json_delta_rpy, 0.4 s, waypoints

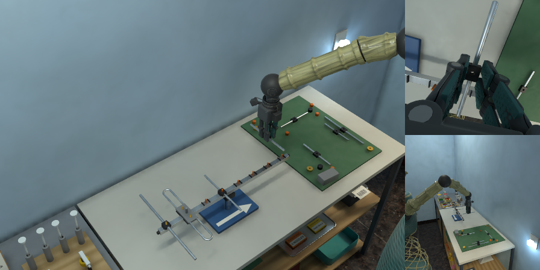R 794 -237 995, 0 -1 -100, -20 -98 1, 21. Base. Camera 51 966 2231, 50 -55 -67, -74 -67 0

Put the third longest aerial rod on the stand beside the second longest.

{"arm": {"position": {"x": -19.7, "y": 148.4, "z": 8.8}, "rotation": {"roll": 0.2, "pitch": 0.1, "yaw": 0.0}, "grip": 0.00}}
